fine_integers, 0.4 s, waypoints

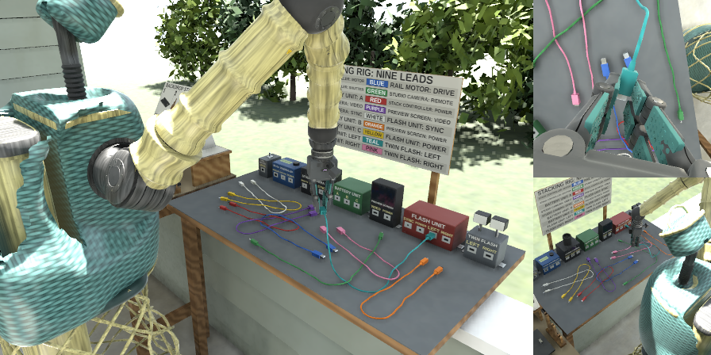R 579 -333 174, 0 -1 -100, -78 63 -1, 17. Base. Camera -338 -1051 739, 64 67 -38, 71 -70 -2
57860,-33313,17377,13552,-28339,112,1698,0,0,0

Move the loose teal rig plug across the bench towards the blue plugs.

50924,-25390,11099,20163,-24101,-39,0,-1,2,0
